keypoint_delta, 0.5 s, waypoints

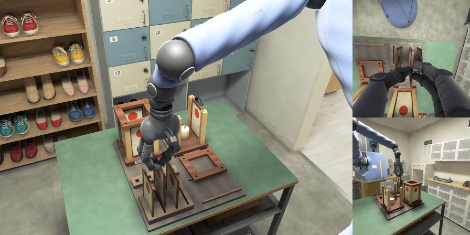R -41 653 635, -5 100 -2, -92 -5 -39, 0, tips 0 -11 176, 15 11 178, -15 12 177. Base. Camera 880, 1 61 79, 100 -2 0

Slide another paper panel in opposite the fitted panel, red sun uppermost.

R508392524489500508498500511t500509496i500492497m500494498 B500500500
